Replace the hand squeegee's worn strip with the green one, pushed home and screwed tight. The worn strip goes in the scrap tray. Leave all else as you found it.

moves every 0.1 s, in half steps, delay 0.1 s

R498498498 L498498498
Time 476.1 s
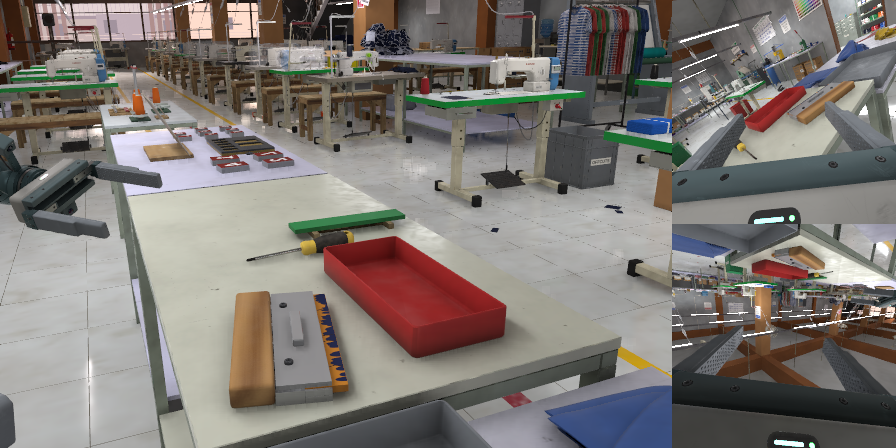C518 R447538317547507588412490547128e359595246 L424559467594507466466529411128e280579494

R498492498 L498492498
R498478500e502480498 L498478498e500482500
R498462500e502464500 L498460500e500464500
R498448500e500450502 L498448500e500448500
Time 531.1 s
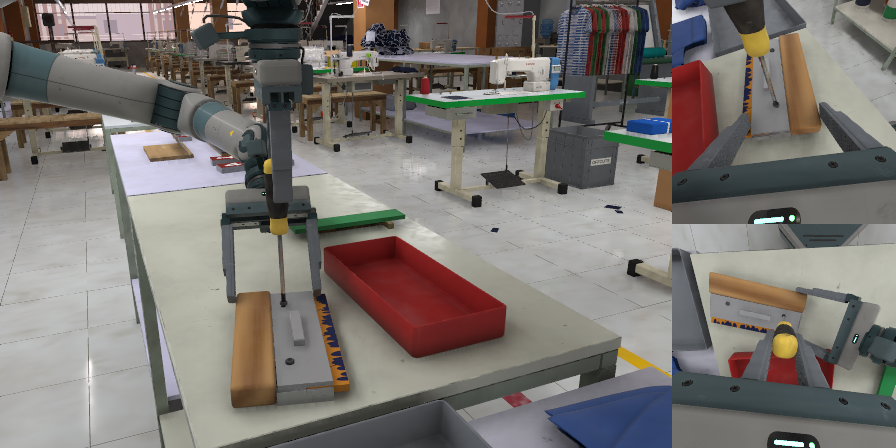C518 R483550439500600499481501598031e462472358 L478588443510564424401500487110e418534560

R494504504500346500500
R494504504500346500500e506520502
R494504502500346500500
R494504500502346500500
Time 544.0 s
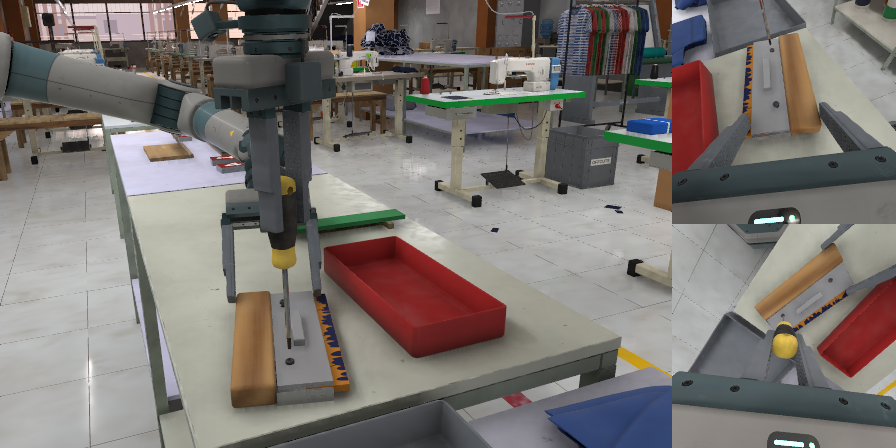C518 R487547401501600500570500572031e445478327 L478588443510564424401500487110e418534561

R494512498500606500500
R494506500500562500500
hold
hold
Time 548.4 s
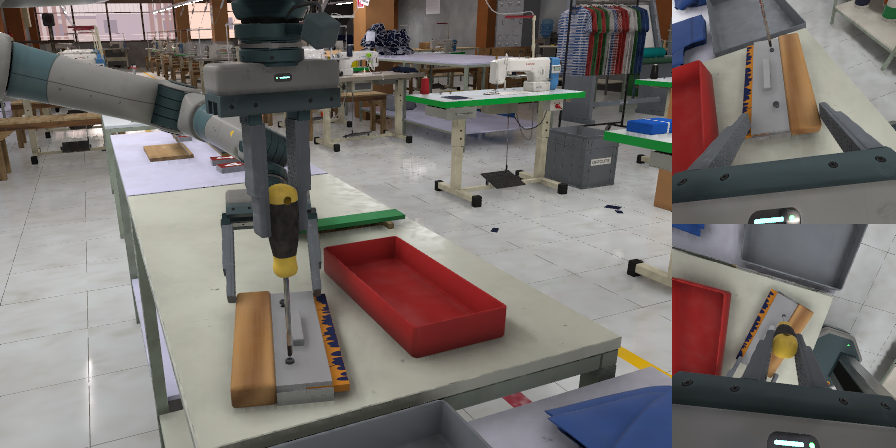C518 R486549402500600500412500452031e446483327 L478588443510564424401500487110e418534561

R502496504500650500500
R502498502500650500500
R502496500500648498500e502490506
R502498498500648498500
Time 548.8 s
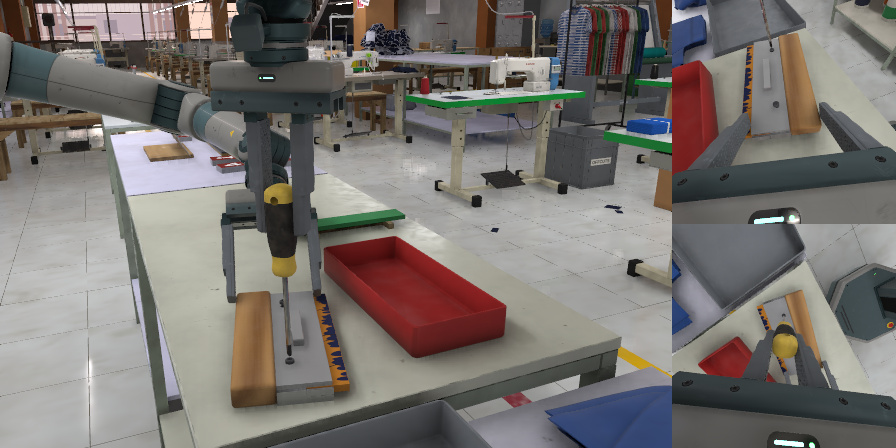C518 R487549403500600500410500543031e446482328 L478588443510564424401500487110e418534561

R502496498500648498500
R500498498500650500500e502490506
R500498496500650500500
R498496496500650500500
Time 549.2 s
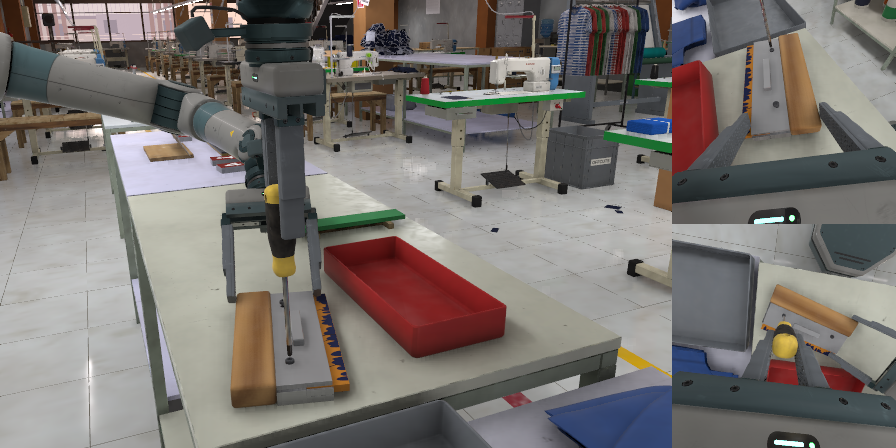C518 R487549402500600500471500596031e446481328 L478588443510564424401500487110e418534561

R498496494500650500500e498490502
R496496496500650500500
R496498496500650500500
R494498498500648500500e498490500
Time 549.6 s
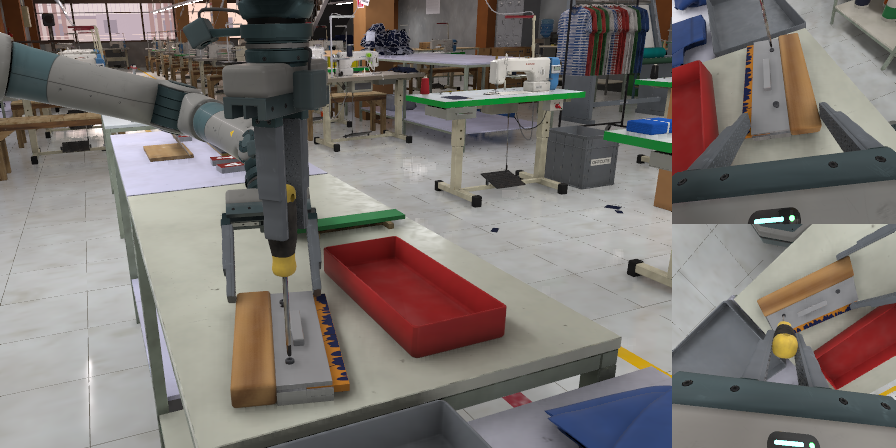C518 R488549401500600500543500590031e445479327 L478588443510564424401500487110e418534561

R494498498500644500500
R494506498498606500500
R494514500498562500500
R496514500
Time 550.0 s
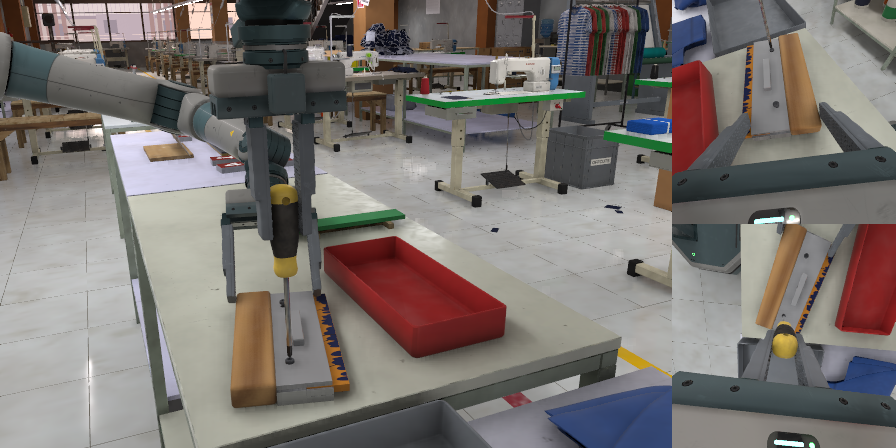C518 R487550401500600500596500529031e444478327 L478588443510564424401500487110e418534561

R496508500500508500500
hold
hold
hold
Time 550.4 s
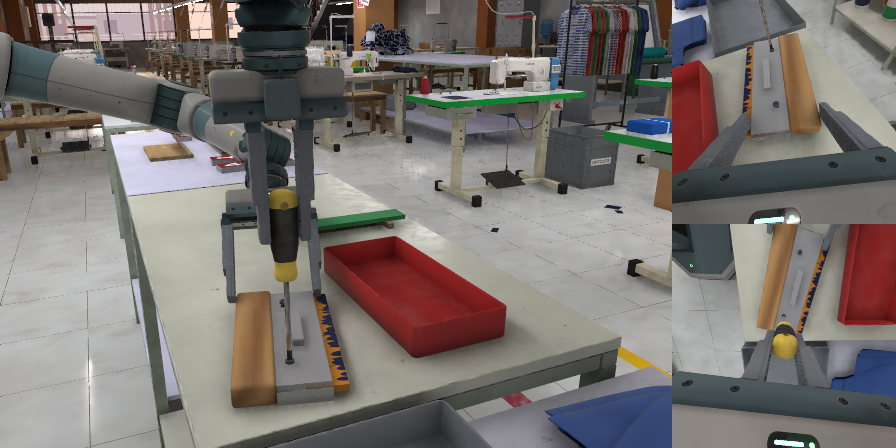C518 R487551401500600500597500522031e444478327 L478588443510564424401500487110e418534560

R500504502500452500500e508522502
R502504502500404500500
R502504504500368500500
R502504504500354500500
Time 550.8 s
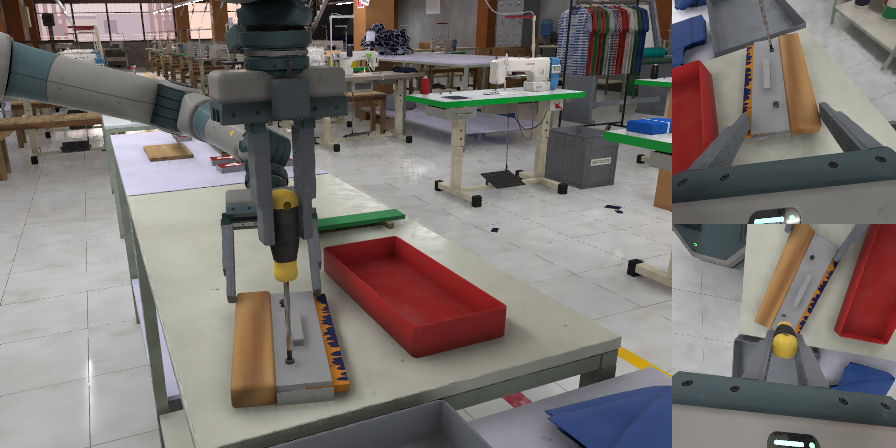C518 R487551401500600500587500550031e445480327 L478588443510564424401500487110e418534560

R500504506500348500500e508510506
R498504506500346500500
R498504506500346500500
R496504506500346500500e506510504
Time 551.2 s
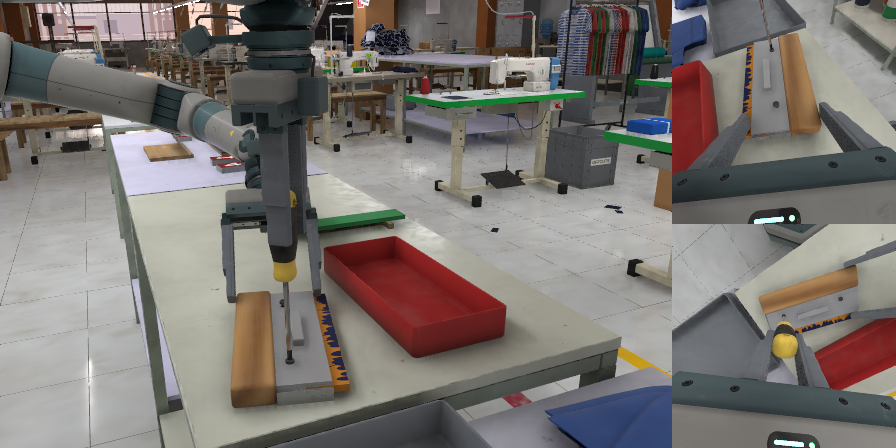C518 R488551402500600500521500598031e446482327 L478588443510564424401500487110e418534560

R496504504500346500500
R494504504500346500500e504504504
R494504504500346500500
R492504502500346500500
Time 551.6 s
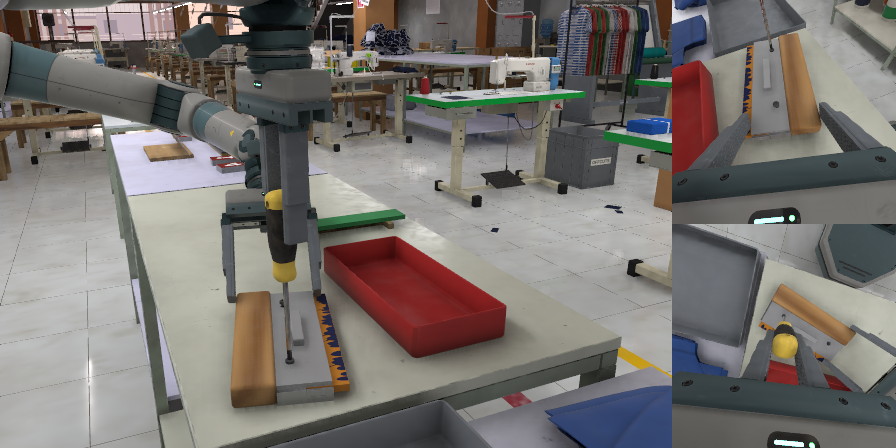C518 R487551402500600500449500586031e446483328 L478588443510564424401500487110e418534560

R492504500500344500500
R492504500500344500500e502508500
R492504498500346500500e500506498
R492504498500346500500e502508500
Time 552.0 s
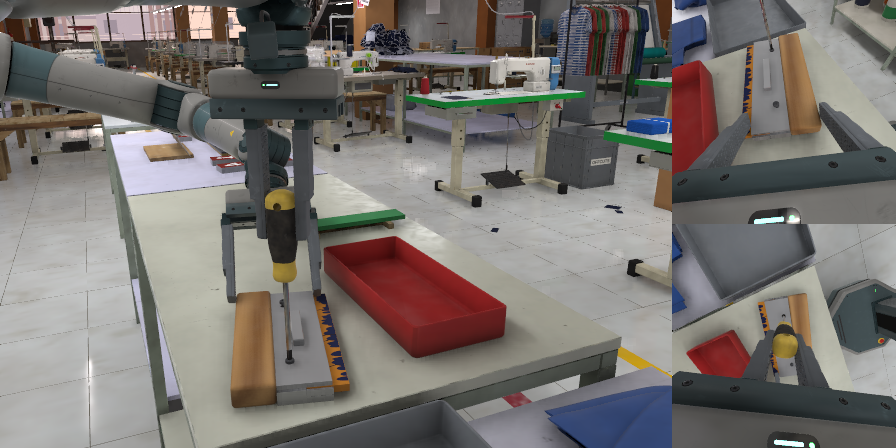C518 R487551403500600500402500518031e447485328 L478588443510564424401500487110e418534560

R494504496500346500500e500512496
R494504496500346500500
R496504496500346500500
R496504494500346498500e500512498
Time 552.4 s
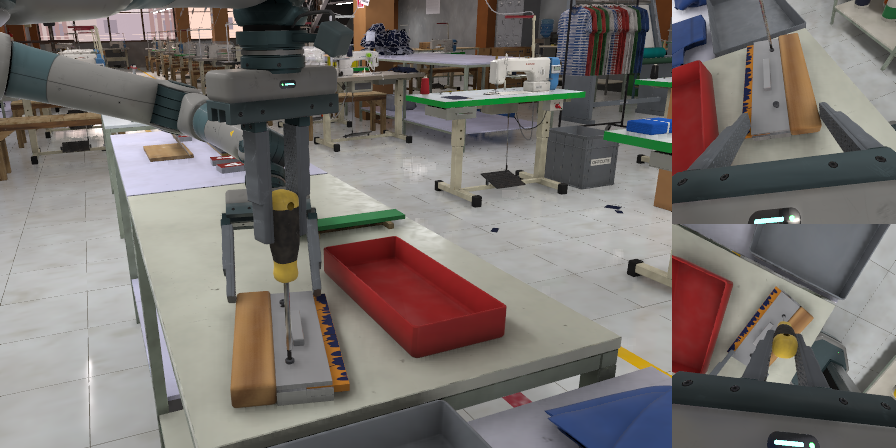C518 R486551402499600500429499430031e446486327 L478588443510564424401500487110e418534560

R498504494500346500500
R498504494500348500500e498504496
R500504496500352500500
R500496498500396498500
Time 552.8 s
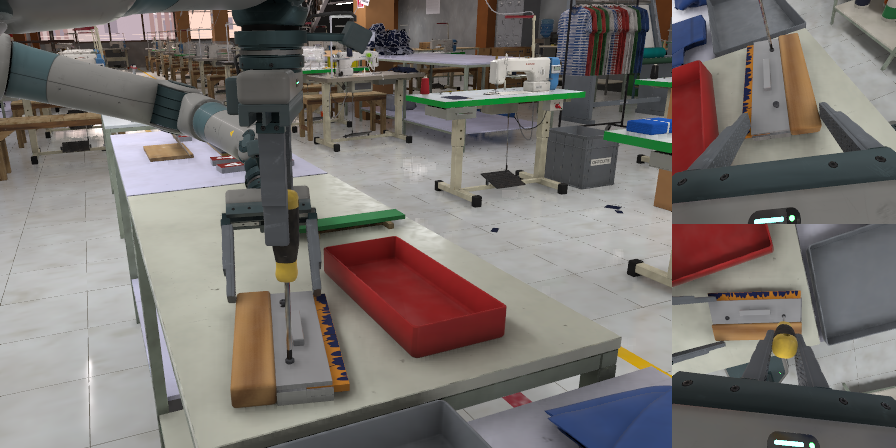C518 R486551401499600500506500400031e446487326 L478588443510564424401500487110e418534560

R498488500500452498500
R498484502500524498500
R496486504500584498500
R496490506500622500500e502488504
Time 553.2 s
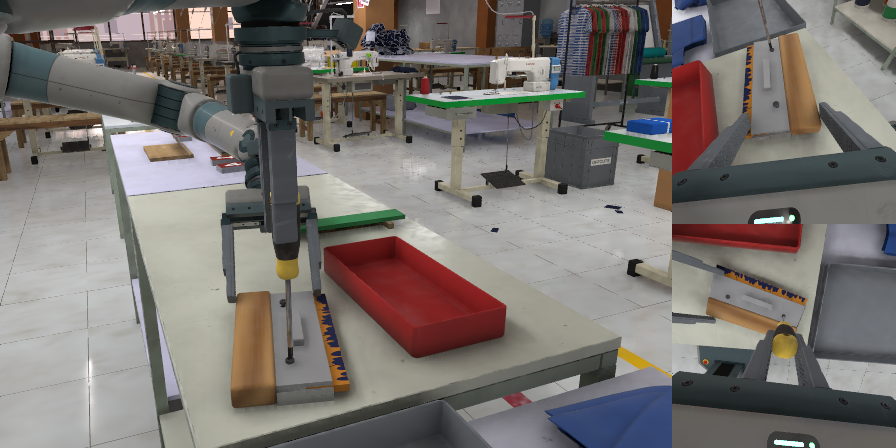C518 R486550401500600500527500404031e446487326 L478588443510564424401500487110e418534561

R496496506500640500500
R498496506500646500500
R498496506500648500500
R500498506500650500500e504492506
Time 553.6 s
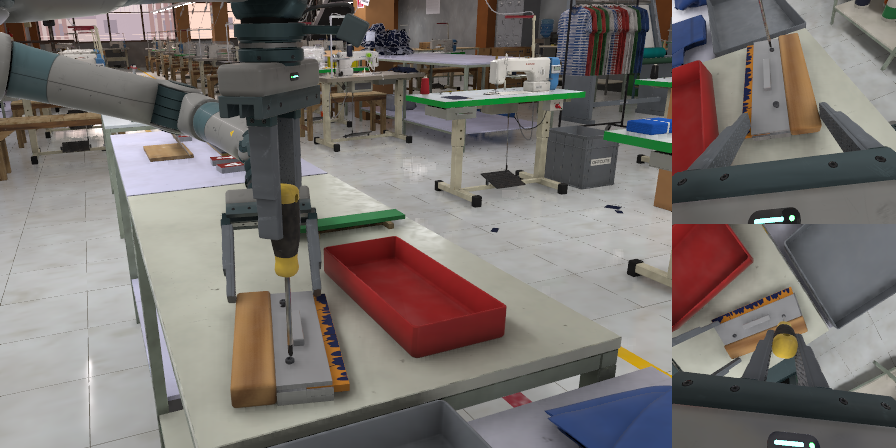C518 R486549402500600500461500408031e446486327 L478588443510564424401500487110e418534561

R500498506500650500500
R502498504500650498500
R502496502500650498500e502488506
R502496502500650498500
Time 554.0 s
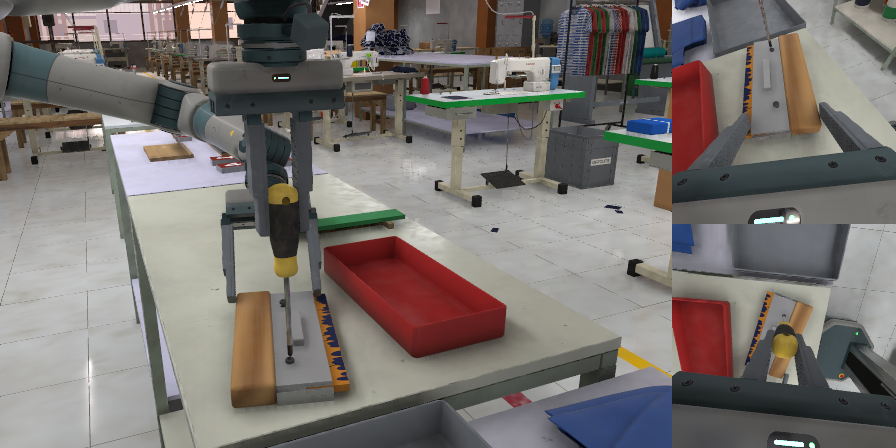C518 R486549402500600500403500477031e446485327 L478588443510564424401500487110e418534561

R502496502500648500500
R502498500500648500500
R502498500500648500500e502492504
R502498498500650498500
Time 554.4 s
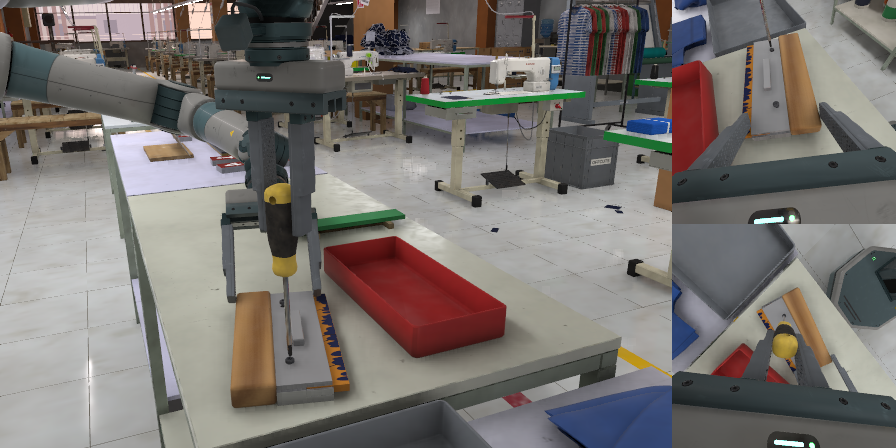C518 R487549402500600500418500557031e446483328 L478588443510564424401500487110e418534561

R500496498500650498500
R500496496500650498500e500490504
R498498496500650500500
R498498496500650500500
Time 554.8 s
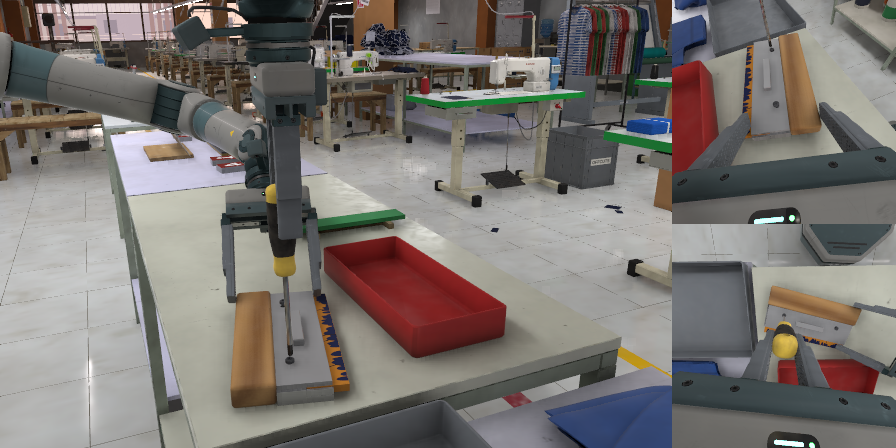C518 R488549402500600500478500597031e446482327 L478588443510564424401500487110e418534561

R496496496500648500500e498492500
R496496496500648500500
R494496496500648500500e498488502
R494498496500648500500
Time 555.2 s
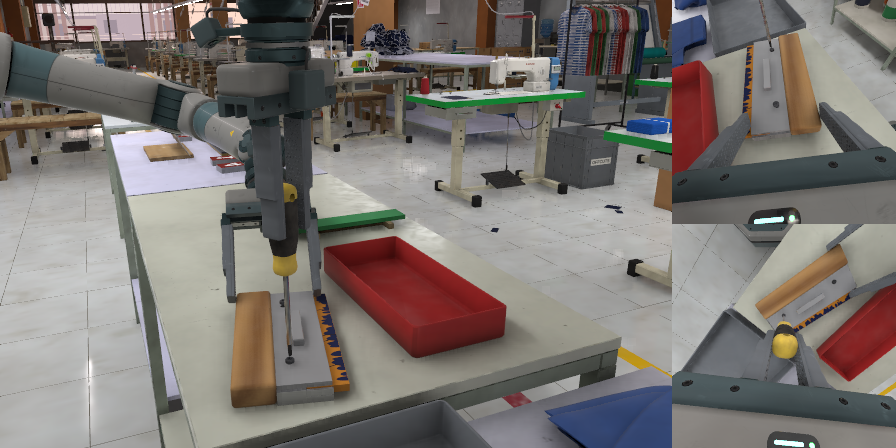C518 R488549401500600500566500575031e445481327 L478588443510564424401500487110e418534561

R494504498500616500500
R496514500500570500500
R498516502500498500500
R500510502500430500500e506504506
